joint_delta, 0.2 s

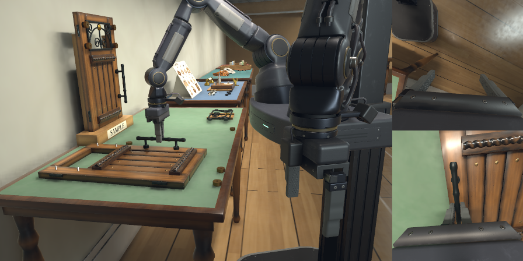R joints -11 55 -15 96 -14 32 37, 493 -178 61, 0 0 -100, 39 92 0, 13. L joints 42 23 -14 107 -11 35 -46, 282 521 133, 0 0 -100, 0 100 0, 110. Torso joints 578. Base. Camera 517 934 385, -14 -96 -26, -99 15 -4

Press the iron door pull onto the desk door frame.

R500501500501500499500488 B500500500
